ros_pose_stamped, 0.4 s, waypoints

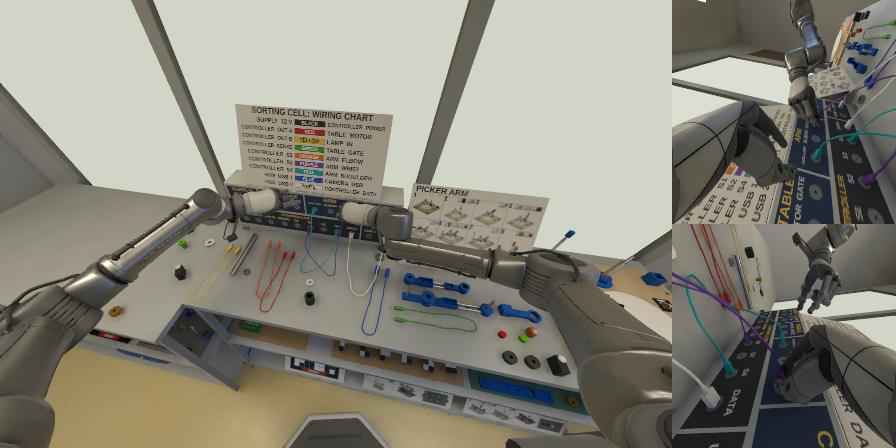R 735 -58 963, 77 11 -63, 10 95 28, 0, tips 17 41 133, 17 65 136, 7 48 68, -11 46 60. L 719 131 1028, 66 -48 -57, 19 85 -50, 16, tips 15 -28 134, 16 -74 135, 7 -47 80, -11 -43 71. Base. Camera 138 -2 1500, 72 -3 -70, -3 -100 0
right_pose: {position: {x: 0.7348, y: -0.0582, z: 0.9632}, orientation: {x: 0.104, y: 0.897, z: 0.110, w: 0.415}}
right_gripper: {position: 0.0000}
right_thumb: {thumb_x: 0.0170, thumb_y: 0.0407, thumb_z: 0.1331}
right_index: {index_x: 0.0175, index_y: 0.0654, index_z: 0.1361}
right_middle: {middle_x: 0.0071, middle_y: 0.0483, middle_z: 0.0676}
right_ring: {ring_x: -0.0111, ring_y: 0.0462, ring_z: 0.0599}
left_pose: {position: {x: 0.7187, y: 0.1305, z: 1.0284}, orientation: {x: -0.010, y: 0.886, z: -0.277, w: 0.372}}
left_gripper: {position: 0.0159}
left_thumb: {thumb_x: 0.0148, thumb_y: -0.0281, thumb_z: 0.1344}
left_index: {index_x: 0.0164, index_y: -0.0738, index_z: 0.1352}
left_middle: {middle_x: 0.0067, middle_y: -0.0465, middle_z: 0.0799}
left_ring: {ring_x: -0.0107, ring_y: -0.0433, ring_z: 0.0713}
base: {forward: 0.0000, left: 0.0000, turn_left: 0.000}

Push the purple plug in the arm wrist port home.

right_pose: {position: {x: 0.7360, y: -0.0577, z: 0.9642}, orientation: {x: 0.104, y: 0.898, z: 0.110, w: 0.414}}
right_gripper: {position: 0.0197}
right_thumb: {thumb_x: 0.0148, thumb_y: 0.0233, thumb_z: 0.1338}
right_index: {index_x: 0.0167, index_y: 0.0741, index_z: 0.1352}
right_middle: {middle_x: 0.0071, middle_y: 0.0472, middle_z: 0.0760}
right_ring: {ring_x: -0.0111, ring_y: 0.0430, ring_z: 0.0675}
left_gripper: {position: 0.0155}
left_thumb: {thumb_x: 0.0147, thumb_y: -0.0283, thumb_z: 0.1344}
left_index: {index_x: 0.0161, index_y: -0.0739, index_z: 0.1353}
left_middle: {middle_x: 0.0068, middle_y: -0.0467, middle_z: 0.0798}
left_ring: {ring_x: -0.0107, ring_y: -0.0434, ring_z: 0.0711}
